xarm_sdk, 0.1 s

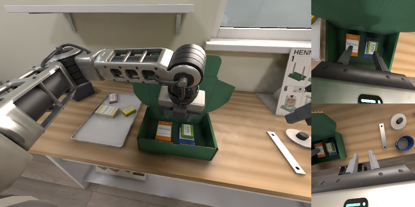R 403 -209 212, 37 8 -93, 20 -98 0, 30. L 412 59 120, 34 4 -94, 12 -99 0, 60. Base. Head 20 39. Camera 121 29 399, 73 27 -62, 35 -94 0
right.set_servo_cartesian([402.8, -208.7, 211.9, -179.9, -22.1, 11.5])
right.set_gripper_position(230)
left.set_servo_cartesian([412.1, 58.8, 120.0, -179.8, -20.3, 6.5])
left.set_gripper_position(467)
base.move(0.0, 0.0, 0.0)
head.move(20.4, 38.6)

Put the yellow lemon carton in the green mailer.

right.set_servo_cartesian([402.7, -208.1, 212.1, -180.0, -22.1, 11.5])
left.set_servo_cartesian([397.1, 110.1, 120.1, -179.9, -20.1, 0.9])
